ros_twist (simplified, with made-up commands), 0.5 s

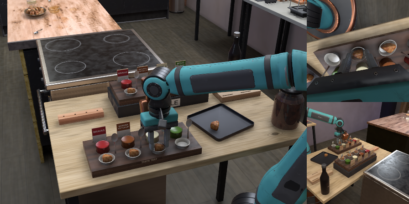R 289 224 864, 0 0 -100, 10 99 0, 40. Camera -599 651 1587, 79 -36 -50, -42 -91 0

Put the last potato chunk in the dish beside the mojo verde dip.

twist: {linear: {x: -0.012, y: -0.057, z: 0.130}, angular: {x: 0.00, y: 0.00, z: -0.10}}
gripper: {position: 0.040}
